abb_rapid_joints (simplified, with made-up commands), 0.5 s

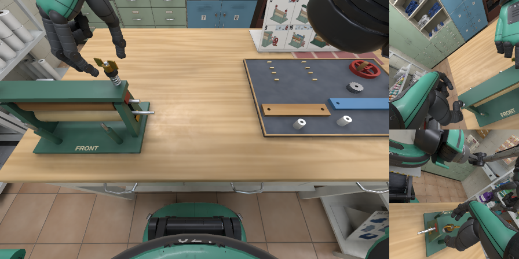R joints 118 -3 -84 61 135 -89 -70, 426 165 216, 1 1 -100, -76 65 0, 46, tips 15 16 125, 23 78 125, 6 78 125, -10 40 66, -21 39 60. L joints 95 105 -41 127 98 -88 30, 385 381 276, 1 1 -100, -100 -8 -1, 18, tips 17 -24 107, 17 -70 107, 6 -43 74, -10 -40 66, -21 -39 60. Torso joints 158. Base. Head 0 46. Camera 179 0 380, 50 0 -86, 0 -100 0
T_ROB_R: MoveAbsJ [118.2,-3.4,-83.8,61.1,135.2,-88.8,-69.9], v10, fine, tool0;
T_ROB_R: g_MoveTo 46.3;
T_ROB_R: Set_thumb [15.4,16.2,124.6];
T_ROB_R: Set_index [23.4,77.5,125.2];
T_ROB_R: Set_middle [6.2,77.5,125.1];
T_ROB_R: Set_ring [-9.7,40.2,65.7];
T_ROB_R: Set_little [-21.1,39.2,59.7];
T_ROB_L: MoveAbsJ [95.1,104.6,-41.2,127.1,97.8,-88.1,30.4], v10, fine, tool0;
T_ROB_L: g_MoveTo 18.0;
T_ROB_L: Set_thumb [17.0,-23.8,106.7];
T_ROB_L: Set_index [17.0,-70.0,107.4];
T_ROB_L: Set_middle [6.3,-43.4,73.9];
T_ROB_L: Set_ring [-9.6,-40.5,65.9];
T_ROB_L: Set_little [-21.0,-39.0,59.5];
Set_torso [157.8];
Set_base [0.0,0.0,0.0];
Set_head [0.0,46.0];

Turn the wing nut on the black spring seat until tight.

T_ROB_R: MoveAbsJ [118.2,-3.4,-83.8,61.1,135.1,-88.9,-70.0], v10, fine, tool0;
T_ROB_R: g_MoveTo 22.7;
T_ROB_R: Set_thumb [15.3,28.4,124.7];
T_ROB_R: Set_index [23.4,64.7,125.2];
T_ROB_R: Set_middle [6.2,64.6,125.1];
T_ROB_R: Set_ring [-9.7,40.3,65.8];
T_ROB_R: Set_little [-21.6,39.3,59.1];
T_ROB_L: Set_thumb [16.2,-22.9,106.7];
T_ROB_L: Set_index [16.6,-70.1,107.2];
T_ROB_L: Set_middle [6.3,-43.5,73.4];
T_ROB_L: Set_ring [-9.6,-40.4,65.4];
T_ROB_L: Set_little [-20.8,-38.9,59.5];
Set_base [0.1,0.1,0.0];
